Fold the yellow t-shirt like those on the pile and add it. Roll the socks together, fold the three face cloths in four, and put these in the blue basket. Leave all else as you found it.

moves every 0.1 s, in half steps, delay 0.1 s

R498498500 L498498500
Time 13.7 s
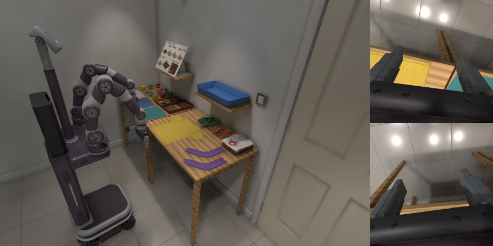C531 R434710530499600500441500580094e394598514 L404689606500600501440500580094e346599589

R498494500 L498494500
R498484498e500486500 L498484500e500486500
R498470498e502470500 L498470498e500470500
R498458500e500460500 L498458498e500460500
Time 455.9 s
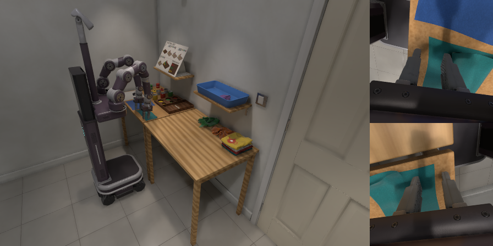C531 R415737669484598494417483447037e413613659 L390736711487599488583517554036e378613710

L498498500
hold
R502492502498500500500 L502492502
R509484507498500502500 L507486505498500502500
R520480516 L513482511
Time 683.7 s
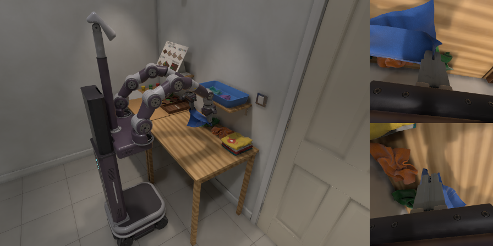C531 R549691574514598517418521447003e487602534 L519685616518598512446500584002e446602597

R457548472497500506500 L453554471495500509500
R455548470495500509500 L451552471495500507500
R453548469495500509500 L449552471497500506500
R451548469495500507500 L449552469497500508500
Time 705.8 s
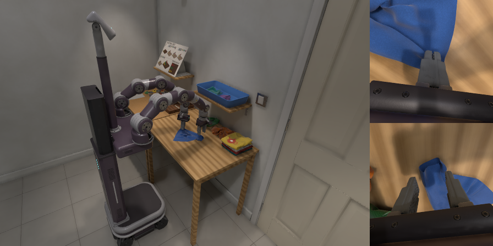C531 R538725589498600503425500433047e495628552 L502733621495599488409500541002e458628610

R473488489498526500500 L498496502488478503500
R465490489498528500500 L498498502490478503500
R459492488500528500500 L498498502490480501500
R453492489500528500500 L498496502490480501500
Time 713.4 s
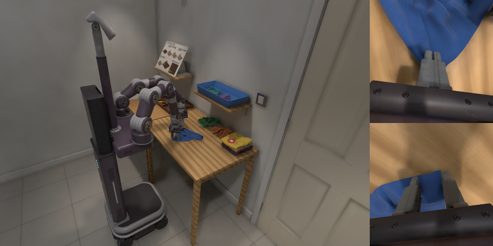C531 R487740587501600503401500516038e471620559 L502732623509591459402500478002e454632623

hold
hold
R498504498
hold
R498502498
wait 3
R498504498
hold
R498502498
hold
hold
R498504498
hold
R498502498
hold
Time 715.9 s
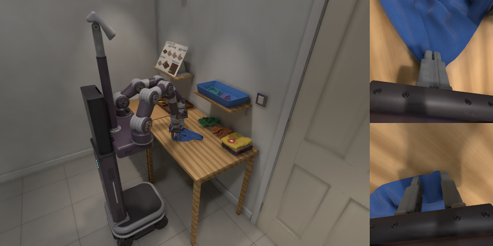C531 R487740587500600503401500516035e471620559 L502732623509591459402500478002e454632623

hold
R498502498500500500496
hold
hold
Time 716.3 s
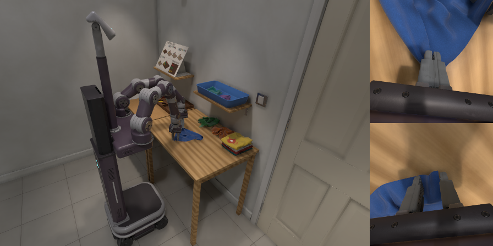C531 R488740587501600503401501516031e471620559 L502732623509591459402500478002e454632623

hold
R498504498500500502497
hold
hold
R498502496
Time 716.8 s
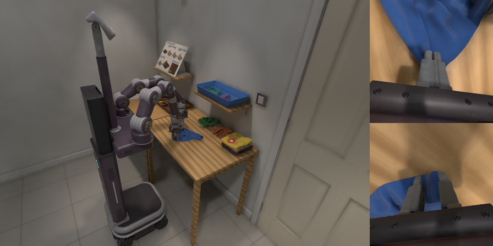C531 R488740587501600503401500516028e471620559 L502732623509591459402500478002e454631623

hold
R498504498
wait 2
R498502498502500500496
hold
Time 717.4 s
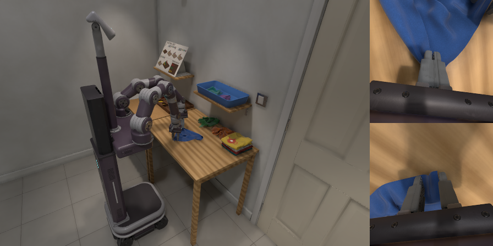C531 R488740587501600503401500516027e471620559 L502732623509591459402500478002e454632623

R498504498500500502500
hold
R498502498500500500496
hold
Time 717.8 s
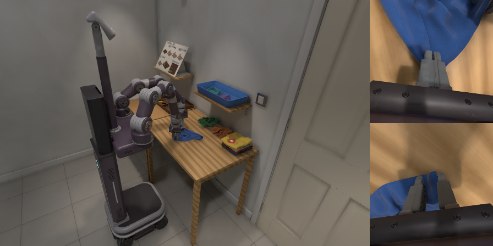C531 R488740587501600503401500516020e471620559 L502732623509591459402500478002e454632623

hold
R498504496
R498504496500500502497
R498502498500500502497
hold
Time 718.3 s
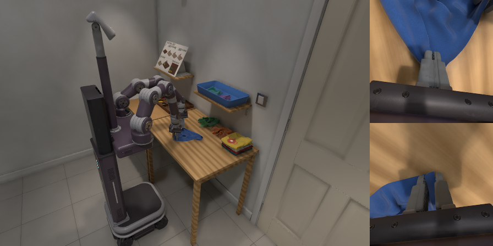C531 R488740587501600503401500516017e471620559 L502732623509591459402500478002e454631623

R498504498
hold
hold
hold
R496502498
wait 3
R498504496
hold
hold
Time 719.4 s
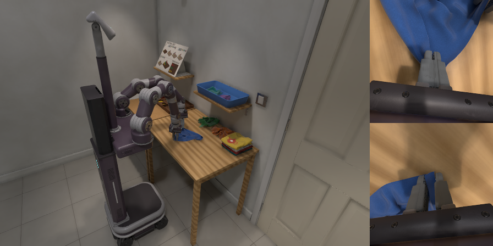C531 R487740587501600503401500516017e471620559 L502732623509591459402500478002e454631623

R498502498
hold
hold
R498504498
hold
hold
R498502496
hold
hold
R498504498
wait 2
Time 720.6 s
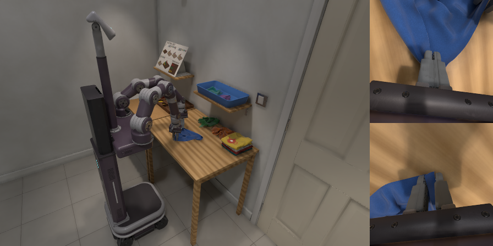C531 R487740587500600503401500516017e471620559 L502732623509591459402500478002e454631623

R498502498
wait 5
R498504498
hold
hold
R498502496
hold
hold
R498504498
hold
hold
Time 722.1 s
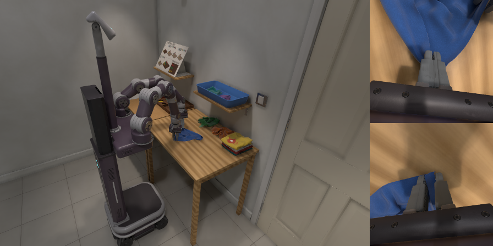C531 R487740587500600503401500516017e471620559 L502732623509591459402500478002e454631623

R498502498
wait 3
R498504498
hold
hold
R498502498
hold
R498502498500500500496
hold
R498504498
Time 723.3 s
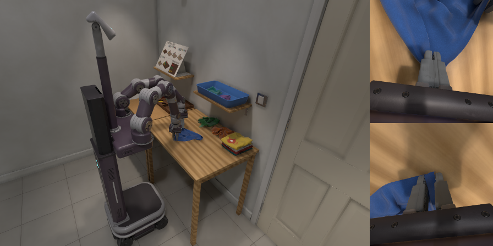C531 R487740587501600503401500516014e471620559 L502732623509591459402500478002e454632623

hold
R498502496502500502496
hold
R500504498500500500500
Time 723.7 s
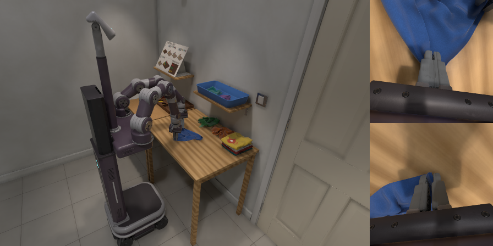C531 R487740587500600503401500516010e471620559 L502732623509591459402500478002e454632623

hold
R498504496500500500495
R498502496500500500495
hold
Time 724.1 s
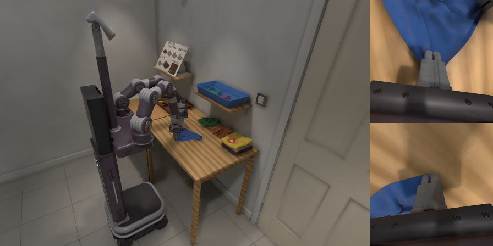C531 R487740587500600503401500516003e471620559 L502732623509591459402500478002e454632623

R500504498
hold
hold
R498502498
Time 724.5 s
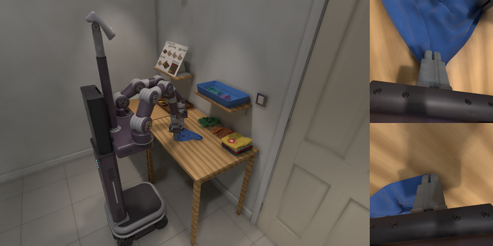C531 R487740587500600503401500516003e471620559 L502732623509591459402500478002e454631623

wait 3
R500504496
hold
hold
R498502498
hold
hold
R498504498
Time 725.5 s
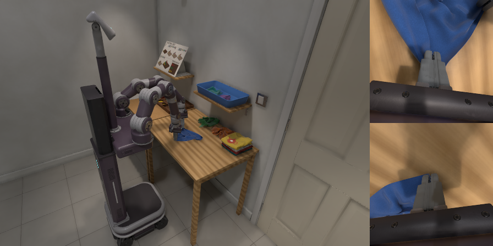C531 R487740587500600503401500516003e471620559 L502732623509591459402500478002e454632623

hold
hold
hold
R498502498
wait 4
R498504498
hold
hold
hold
R498502498
hold
hold
hold
R498504498
hold
hold
R498502498
hold
hold
hold
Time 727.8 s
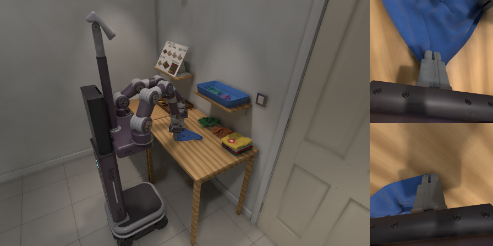C531 R487740587500600503401500516003e471620559 L502732623509591459402500478002e454632623

R498504498
hold
hold
hold
R498502498
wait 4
R498504498
hold
hold
hold
R498502498
hold
hold
R500488496 L498488500502498500500
R502470496 L498474502504496500500
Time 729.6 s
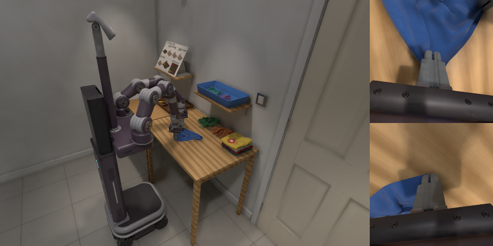C531 R487740587500600503401500516003e471620559 L502732623509591459402500478002e454632623

R506446495502494498500 L498454502508494501500
R514430495502488498500 L498442504510492501500
R527426493502484496500 L503438508512490501500
R542428494502478496500 L507440511514488501500
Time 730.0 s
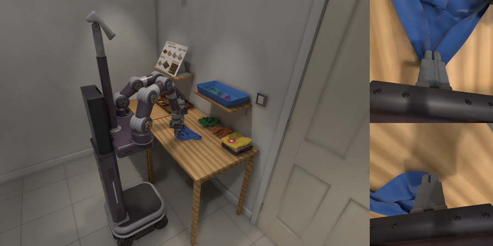C531 R490728586501600504401501510003e470612555 L502722624511593465404501473002e451623620

R554432497499476494500 L510442515514486499500
R562434498499476494500 L512444517514486499500
R566436499499476494500 L512444515512488501500
R568436501501476494500 L514442515514488501500
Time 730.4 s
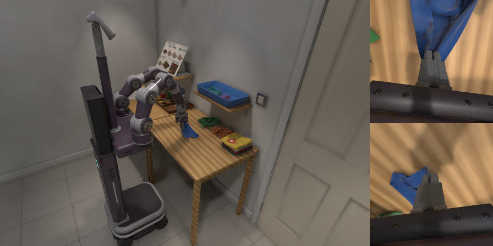C531 R502713586504600506400505492003e471603547 L504709628515596476407505464002e447613617

R563438504501476492500 L512440515514488499500
R559436506501476492500 L510442515514488499500
R557436508501478492500 L510442515514488499500
R555438511503478492500 L510440515514490497500
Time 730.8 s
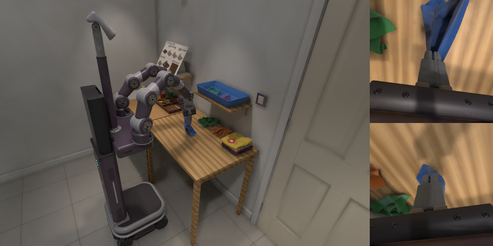C531 R516699588508599509404510474003e473599543 L507697631517598487411510456002e444606613

R556438513503476492500 L508440515514490497500
R556438513503476492500 L508440515514490499500
R558436514503476492500 L508438517516490498500
R558440514501478490500 L506442518516490500500
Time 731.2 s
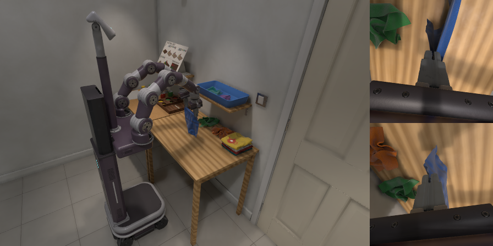C531 R528685592511598515411516458003e476598541 L510684633521598497415517449002e441600609

R545454510501484492500 L501454514512492501500
R531470505501490494500 L497472512508496501500
R516484500 L495486511
L495494507504500502500
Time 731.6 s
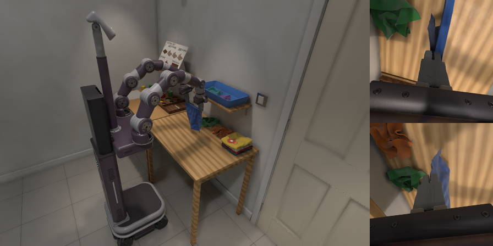C531 R536677595513598518417520448002e479598541 L511675635522597504418521446002e438596607

L494500505
R503500494498500498500
hold
R502500496
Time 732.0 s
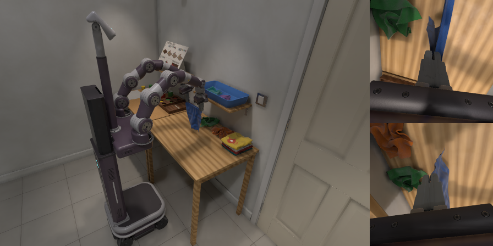C531 R536677595512598518417520447002e479598541 L511675635522597505419521446002e438596607

hold
hold
hold
hold
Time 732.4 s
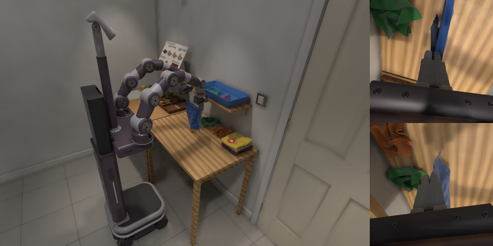C531 R536677595512598518417520447002e479598541 L511675635522597505419521446002e438596607

hold
hold
hold
hold
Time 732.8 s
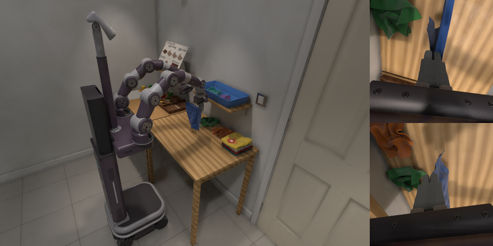C531 R536677595512598518417520447002e479598541 L511675635522597505419521446002e438596607

hold
hold
hold
hold
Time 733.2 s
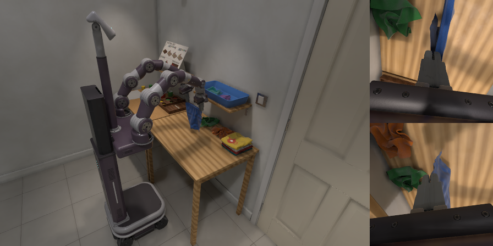C531 R536677595512598518417520447002e479598541 L511675635522597505419521446002e438596607

hold
hold
hold
hold
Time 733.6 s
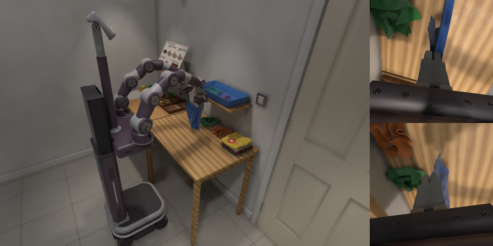C531 R536677595512598518417520447002e479598541 L511675635522597505419521446002e438596607

hold
hold
hold
hold
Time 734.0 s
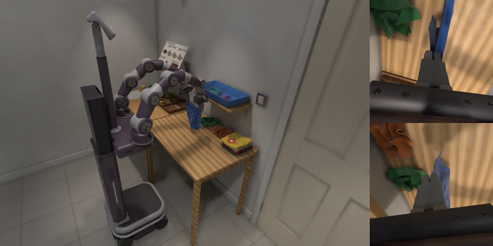C531 R536677595512598518417520447002e479598541 L511675635522597505419521446002e438596607

hold
hold
hold
hold
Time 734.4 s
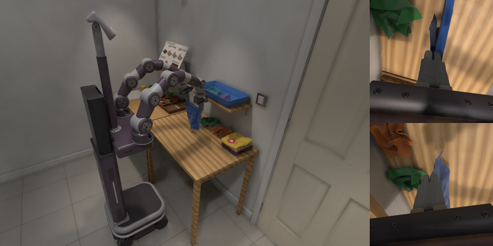C531 R536677595512598518417520447002e479598541 L511675635522597505419521446002e438596607

hold
hold
hold
hold
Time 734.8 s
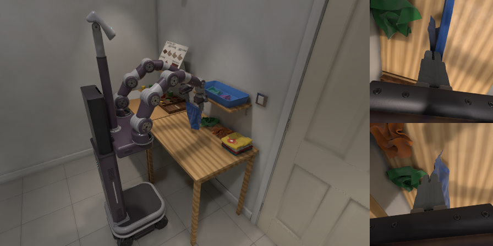C531 R536677595512598518417520447002e479598541 L511675635522597505419521446002e438596607

hold
hold
hold
hold
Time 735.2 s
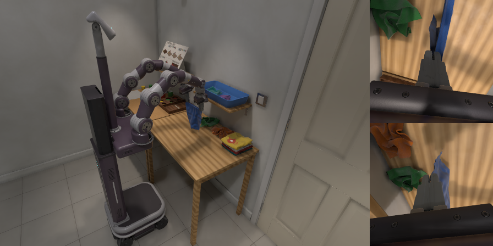C531 R536677595512598518417520447002e479598541 L511675635522597505419521446002e438596607

hold
R502498498498502496500
R500498500 L494502503502500504500
R498498502498502496500 L496502502
R498498502496502496500 L496502500504502504500
L496502500
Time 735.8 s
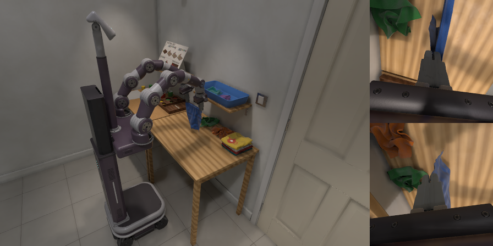C531 R536676596514597517417521448002e479598542 L512675635521598505418521446002e439597607

R498498500
hold
hold
hold
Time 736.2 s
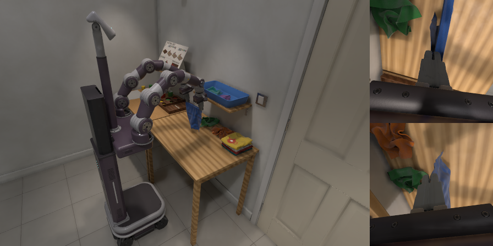C531 R536676596515598516417521448002e479599542 L512675635521598506418521447002e439597606

hold
hold
hold
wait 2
R496500500 L498502496
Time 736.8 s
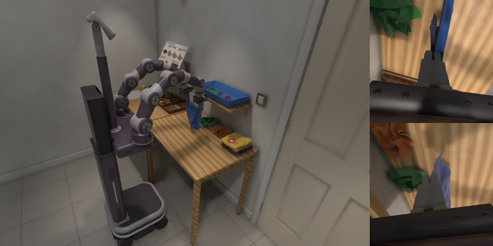C531 R536676596515598516417521448002e479599542 L512675635521598506418521447002e439597606

R492500503 L499502490
R490500505 L499502488
R490500505 L499500490
R492500503 L499498492
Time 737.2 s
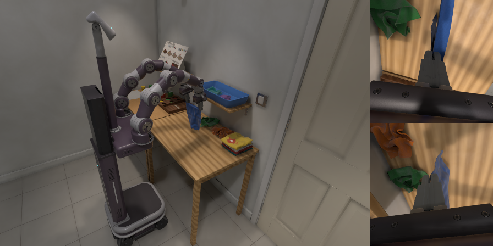C531 R535676597515598516417521448002e478598543 L512675633520598507418521447002e439597606

L500498496
R498498500
hold
hold
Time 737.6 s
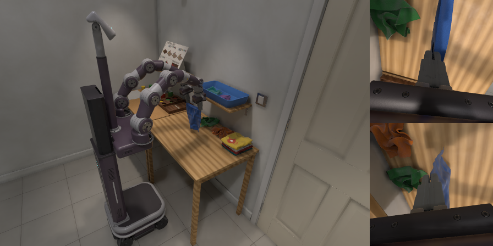C531 R535676597515598516417521448002e478598543 L512675633520598507418520447002e439597605

hold
hold
hold
hold
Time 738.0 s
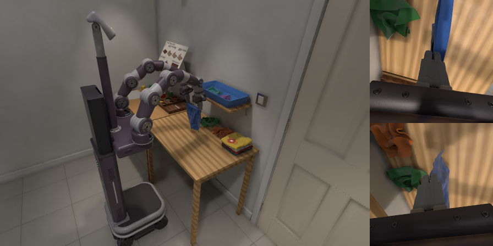C531 R535677597515598516417521448002e478598543 L512675633520598507418520447002e439597605

hold
hold
hold
hold
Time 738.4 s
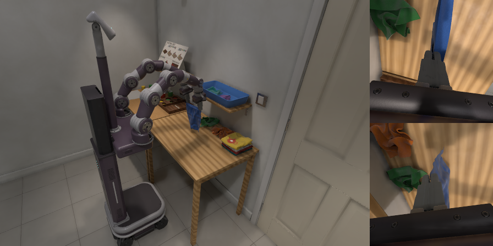C531 R535677597515598516417521448002e478598543 L512675633520598507418520447002e439597605

hold
hold
hold
hold
